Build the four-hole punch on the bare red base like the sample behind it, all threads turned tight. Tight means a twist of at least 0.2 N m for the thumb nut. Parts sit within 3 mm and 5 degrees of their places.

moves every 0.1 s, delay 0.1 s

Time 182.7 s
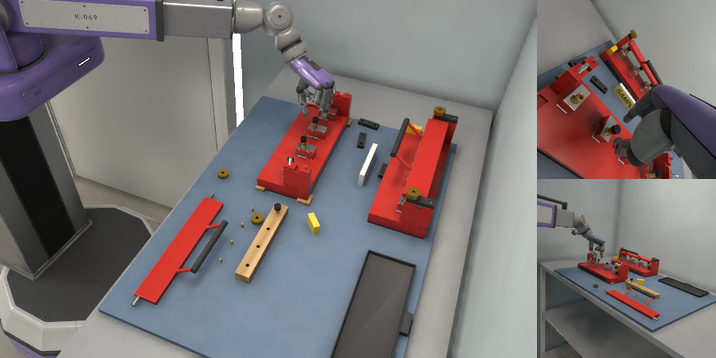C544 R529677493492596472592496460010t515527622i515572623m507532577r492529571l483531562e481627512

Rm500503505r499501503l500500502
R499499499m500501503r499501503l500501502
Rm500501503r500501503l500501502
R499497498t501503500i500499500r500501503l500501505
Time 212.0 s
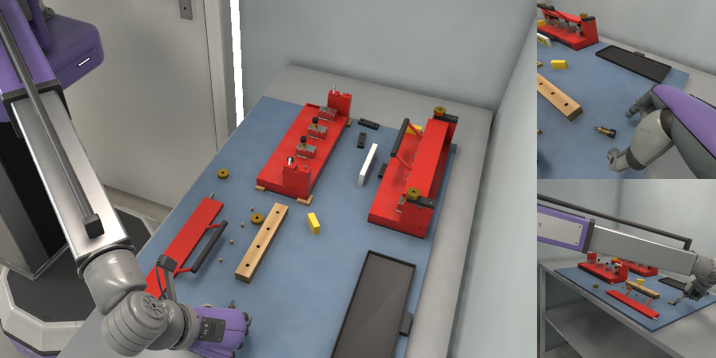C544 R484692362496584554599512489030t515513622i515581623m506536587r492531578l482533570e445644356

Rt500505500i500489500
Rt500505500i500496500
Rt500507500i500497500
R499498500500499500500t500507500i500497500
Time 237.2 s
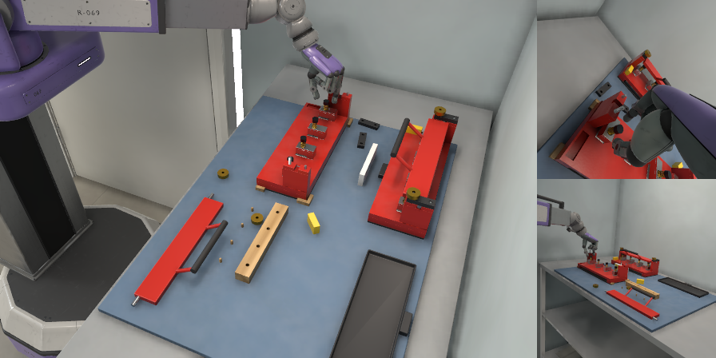C544 R537679511493598483592499460011t515526622i515573623m507533581r492530573l482531563e488627523

Rt500499500i500498500m500501503r500501503l500501502
Ri500498500m500501503r500501503l500501502
R499497498t500502500i500496500m500501502l500501503
R498493496500499500500t501506498i501492499m500501501l500500503
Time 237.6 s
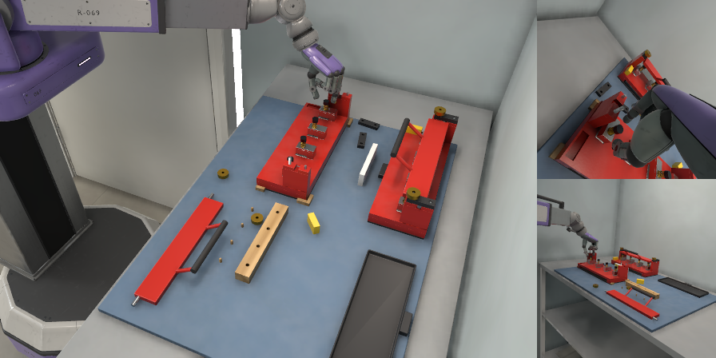C544 R537679511493598483592499460012t515525622i515571623m506535585r492531577l482532567e488627523

R497487489501498500500t500501500i500498500m500501501l500500503
R496480478501495499500t500500501l500500501
R494477466502493499500t500498501l500500501
R492478454503491499500
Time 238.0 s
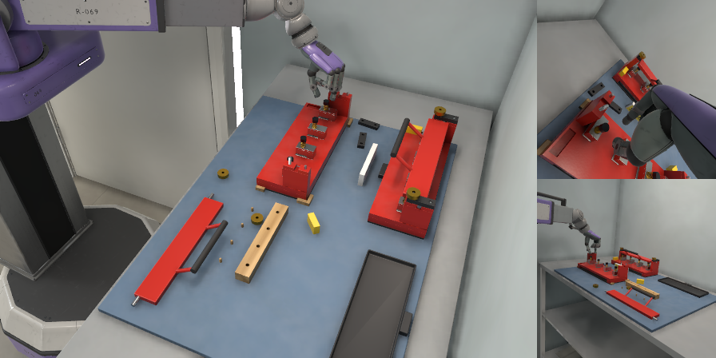C544 R536675507494598483593499463009t515528622i515567623m506536586r492531578l482532570e487623518

R491485447503489499500
R490491443503488499500i500499500
R490496443503488499500
R490498443504488499500
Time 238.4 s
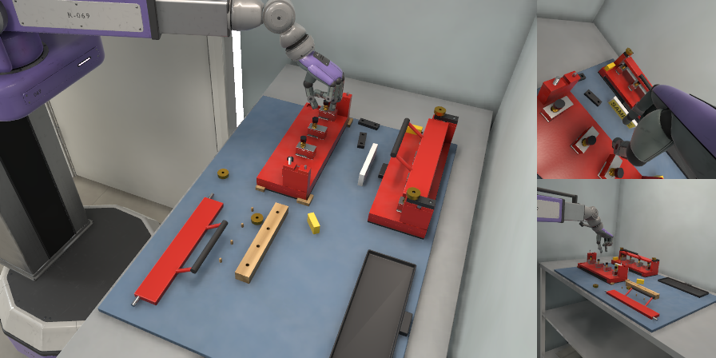C544 R533668484498599487598499479009t515527622i515568623m506536587r492531578l482532570e481618497

R490499442504487499500
R491499442503488500500
R491499442503488500500
R491499443503488500500
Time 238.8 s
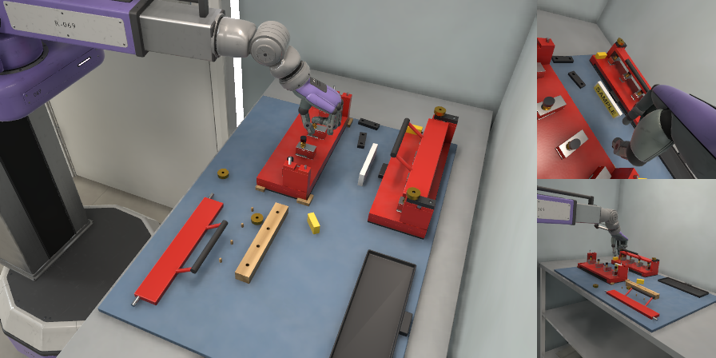C544 R530668463500600492600499495009t515527622i515567623m506536587r492531578l482532570e477617471

R490502444503488500500
R491507447503488500500
R492517452502490500500
R493528459502491501500
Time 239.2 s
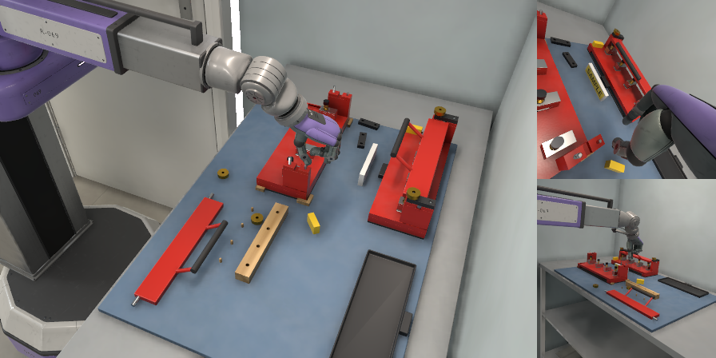C544 R527671438501600497599499514009t515527622i515567623m506536587r492531578l482532570e476619446

R494535465502493501500
R495537472502494501500
R496531480501496500500
R497521488500498500500
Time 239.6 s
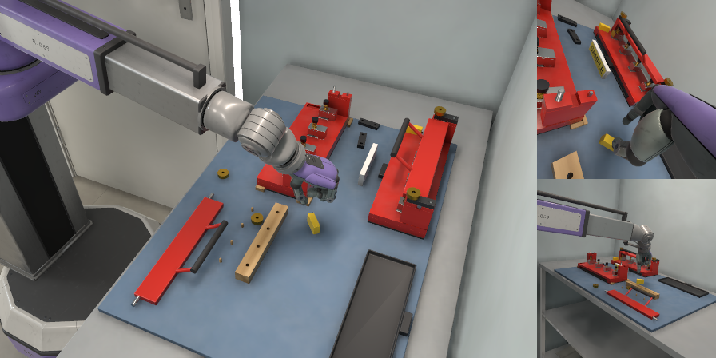C544 R525685425500600500597500523009t515527622i515567623m506536587r492531578l482532570e477630429

R498510495
R499502499
hold
R499499500
hold
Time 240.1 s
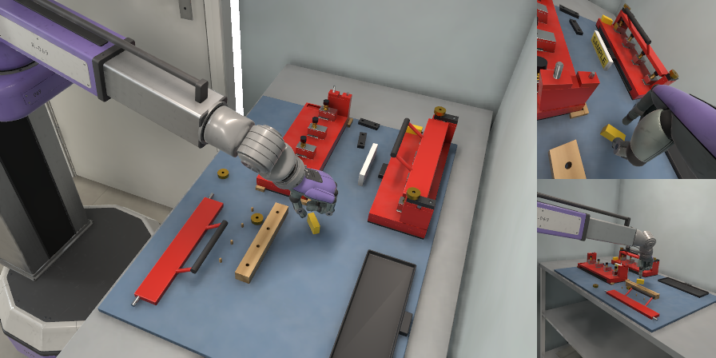C544 R525689423500600500597500524009t515527622i515567623m506536587r492531578l482532570e477635425

R499500500500499500500
R499503500
R499506500500498500500
R499512499500498500500
R499516499500498500500
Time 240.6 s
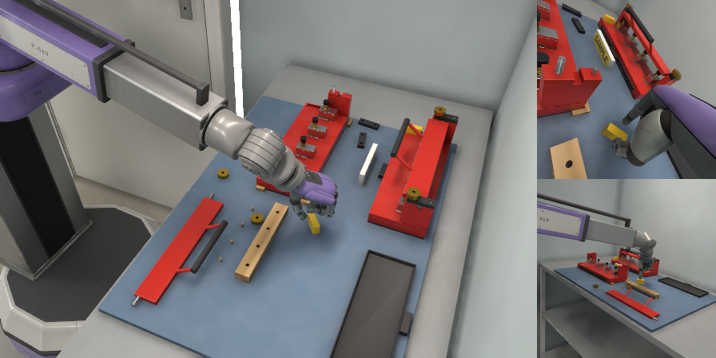C544 R525691423500600500596500526009t515527622i515567623m506536587r492531578l482532570e477637425

R500514499
R500508500500499499500
R499503500
hold
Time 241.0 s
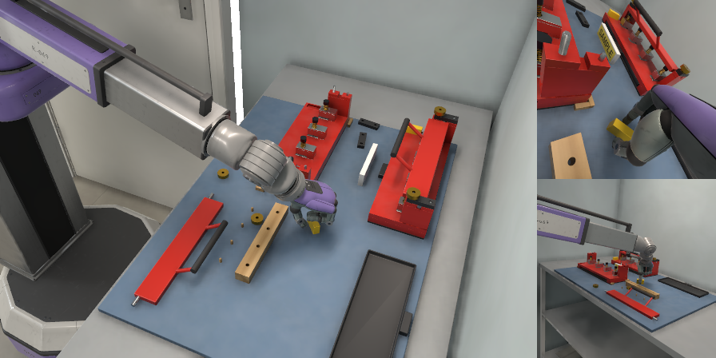C544 R525697423500600500596500528009t515527622i515567623m506536587r492531578l482532570e478641424

hold
hold
hold
R499499501
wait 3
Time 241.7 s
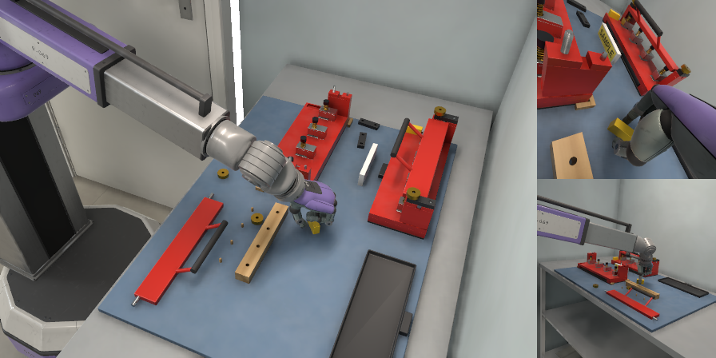C544 R525697423500600500596500528009t515527622i515567623m506536587r492531578l482532570e478642424

Rt500504500i501496500
R499499500500499500500t500505500i501494499
Rt500505500
R499499500500500500500t499505500
Rt499505500i499502500
